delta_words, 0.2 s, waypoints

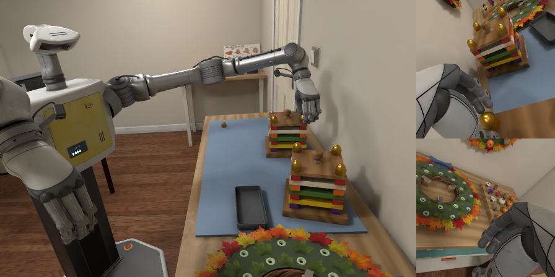R -249 298 351, 0 100 0, 79 0 -61, 30, tips 15 28 134, 25 73 135, 7 74 135, -11 74 132. L 336 387 965, 0 100 0, -16 0 99, 35, tips 14 -24 134, 25 -76 135, 7 -76 135, -11 -76 132. Base. Camera 558, -3 42 91, 100 8 0

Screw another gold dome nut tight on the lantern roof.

R right 0 open 1t500500500i500500500 L away 1 ccw 2 open 1t500501500i500499500m500500500r500499500 B500500500
